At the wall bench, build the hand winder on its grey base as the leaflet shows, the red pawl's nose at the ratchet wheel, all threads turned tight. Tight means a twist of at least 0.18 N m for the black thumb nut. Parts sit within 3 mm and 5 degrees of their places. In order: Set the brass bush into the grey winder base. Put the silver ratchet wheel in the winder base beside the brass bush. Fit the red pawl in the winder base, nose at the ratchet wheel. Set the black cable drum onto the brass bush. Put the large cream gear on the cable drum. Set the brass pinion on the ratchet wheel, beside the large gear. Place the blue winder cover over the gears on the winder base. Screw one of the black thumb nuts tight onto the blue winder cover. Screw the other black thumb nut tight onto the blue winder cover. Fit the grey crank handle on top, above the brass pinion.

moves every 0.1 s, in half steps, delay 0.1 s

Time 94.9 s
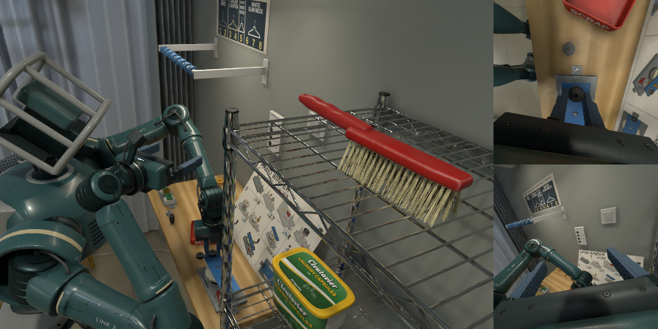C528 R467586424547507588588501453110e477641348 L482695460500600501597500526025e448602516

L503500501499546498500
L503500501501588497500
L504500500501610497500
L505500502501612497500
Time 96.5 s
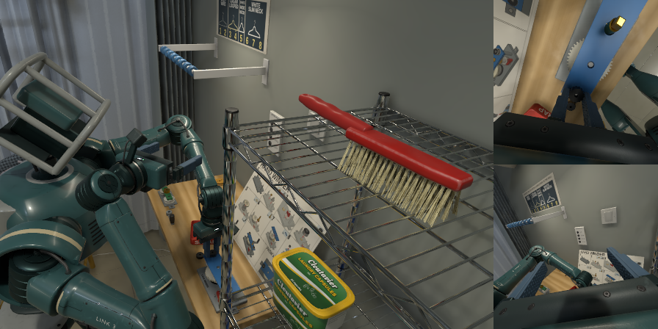C528 R467586425547507588588501453110e477641348 L481695462499600503410501456025e449615523

L507500486495614498500
L505500487495614498500
L505498487495614498500
L503498486495614498500
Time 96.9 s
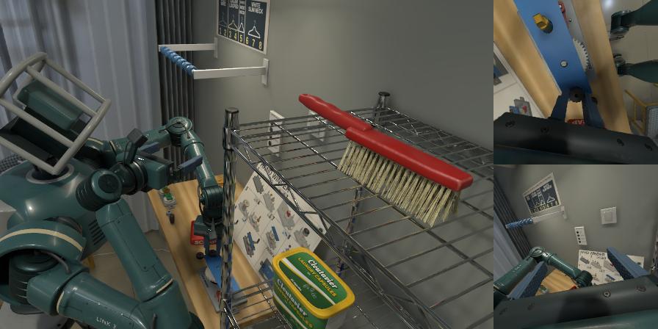C528 R467586425547507588588501453110e477641348 L482695462500600503404499527025e449616523

L501498487497614499500e501506502
L500498489497614499500e502506499
L498498490496614500500e499504503
L497498493497614499500
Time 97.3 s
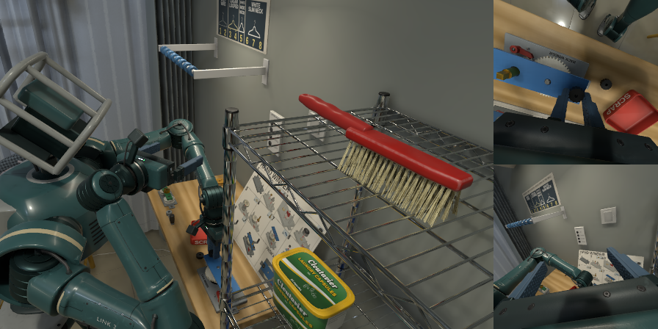C528 R467586425547507588588501453110e477641347 L483695461500600503465497594025e449618524

L497498493497614499500
L496498495497614499500
L497498497498616501500
L497498499498608501500e499502503
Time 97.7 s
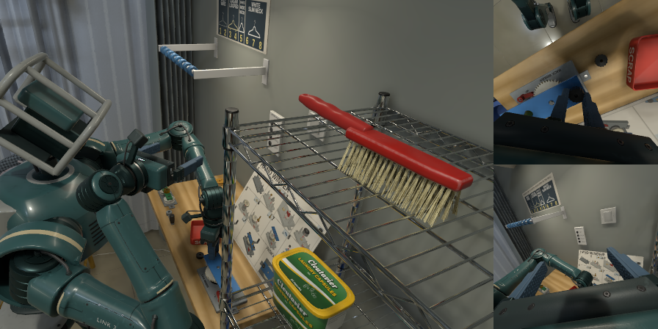C528 R467586424547507588588501453110e477641348 L483695460501600502537498593025e449619524

L498498501498566501500
L499498503500524500500
L499498503
hold
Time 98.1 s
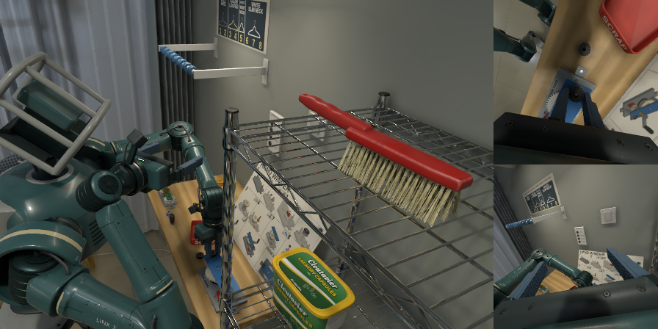C528 R467586424547507588588501453110e477641348 L482695460500600501578499563025e449620524

L499498503500500500511
hold
hold
hold
